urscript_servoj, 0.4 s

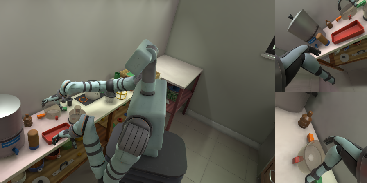R joints 53 38 -39 87 56 -82 64, 616 -171 54, 0 0 -100, 100 10 0, 81, tips 13 -23 96, 18 102 96, 4 102 97. L joints 18 1 -18 144 55 -156 82, 379 141 125, 0 0 -100, -100 0 0, 81, tips 13 10 103, 18 -89 104, 3 -89 105. Torso joints 211. Base. Camera 75 776 883, 3 -86 -50, -97 -14 19
servoj([0.9210, 0.6692, -0.6884, 1.5271, 0.9733, -1.4367, 1.1236]) # right
rq_move(0) # right
set_thumb([0.013, -0.023, 0.096]) # right
set_index([0.018, 0.102, 0.096]) # right
set_middle([0.004, 0.102, 0.097]) # right
servoj([0.3139, 0.0164, -0.3106, 2.5054, 0.9536, -2.7222, 1.4286]) # left
rq_move(0) # left
set_thumb([0.013, 0.010, 0.103]) # left
set_index([0.018, -0.089, 0.104]) # left
set_middle([0.003, -0.089, 0.105]) # left
set_torso([0.211])
set_base([0.000, 0.000, 0.0000])

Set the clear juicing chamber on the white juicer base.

servoj([0.9138, 0.6616, -0.6940, 1.5121, 0.9556, -1.4147, 1.1154]) # right
set_thumb([0.013, -0.023, 0.097]) # right
set_index([0.018, 0.100, 0.098]) # right
set_middle([0.004, 0.101, 0.098]) # right
